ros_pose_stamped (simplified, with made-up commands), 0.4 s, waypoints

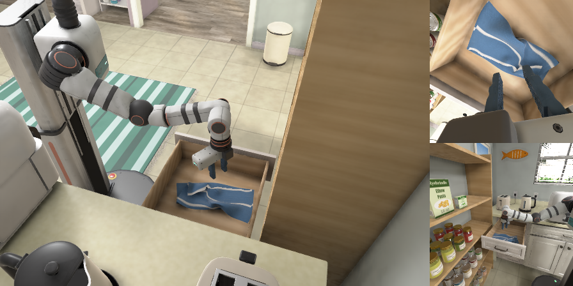R 575 -246 883, 9 -3 -100, -74 -67 -5, 38. Camera 581 -949 1699, -4 71 -70, 100 8 3
pose: {position: {x: 0.5751, y: -0.2462, z: 0.8826}, orientation: {x: -0.912, y: 0.406, z: -0.047, w: 0.005}}
gripper: {position: 0.0377}

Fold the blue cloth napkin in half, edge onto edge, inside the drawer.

pose: {position: {x: 0.4761, y: -0.2239, z: 0.8147}, orientation: {x: -0.895, y: 0.441, z: 0.067, w: -0.014}}
